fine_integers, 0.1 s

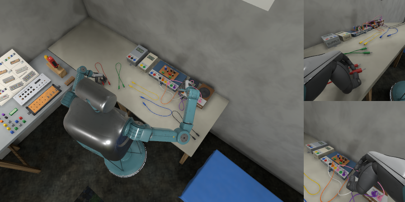R 521 -347 264, -1 50 -87, 100 1 0, 10, tips 18 29 107, 18 65 108, 7 44 74. L 401 331 32, -27 -43 -86, -85 52 0, 1, tips 18 -34 106, 19 -57 108, 7 -44 68. Base. Camera -206 -509 1527, 38 22 -90, 44 -90 -3
52060,-34691,26391,-19166,-19404,-5095,961,1754,2945,10696,1754,6451,10767,666,4359,7369,40123,33117,3153,13003,-23168,3494,101,1812,-3427,10591,1868,-5692,10766,651,-4363,6752,0,0,0

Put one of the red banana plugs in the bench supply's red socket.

52058,-34698,26389,-19165,-19401,-5092,991,1750,2956,10695,1737,6485,10765,665,4362,7382,42554,32588,6169,13310,-24116,3156,0,1811,-4081,10288,1961,-5041,10465,651,-4413,6602,-7,-8,-3
